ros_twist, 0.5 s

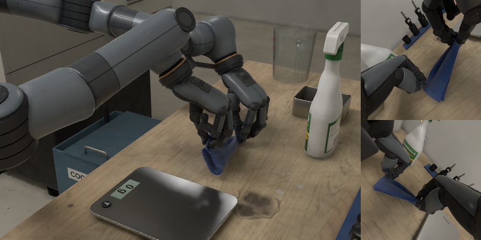R 568 -270 76, 0 -1 -100, 89 -47 1, 0, tips 18 40 123, 24 58 125, 6 55 124, -14 43 57. L 669 -186 32, -3 2 -100, -57 82 3, 0, tips 16 -38 124, 24 -54 126, 6 -55 125, -13 -48 121. Camera 323 -1056 536, 21 87 -45, 97 -24 -1

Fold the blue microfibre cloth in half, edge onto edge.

right_twist: {linear: {x: -0.044, y: 0.027, z: -0.082}, angular: {x: 0.00, y: 0.00, z: -0.02}}
right_gripper: {position: 0.000}
right_thumb: {thumb_x: 0.000, thumb_y: 0.000, thumb_z: 0.000}
right_index: {index_x: 0.000, index_y: 0.000, index_z: 0.000}
right_middle: {middle_x: 0.000, middle_y: 0.000, middle_z: 0.000}
right_ring: {ring_x: 0.000, ring_y: 0.000, ring_z: 0.000}
left_twist: {linear: {x: -0.003, y: -0.004, z: -0.004}, angular: {x: 0.00, y: 0.00, z: 0.00}}
left_gripper: {position: 0.000}
left_thumb: {thumb_x: 0.000, thumb_y: 0.000, thumb_z: 0.000}
left_index: {index_x: 0.000, index_y: 0.000, index_z: 0.000}
left_middle: {middle_x: 0.000, middle_y: 0.000, middle_z: 0.000}
left_ring: {ring_x: 0.000, ring_y: 0.000, ring_z: 0.000}
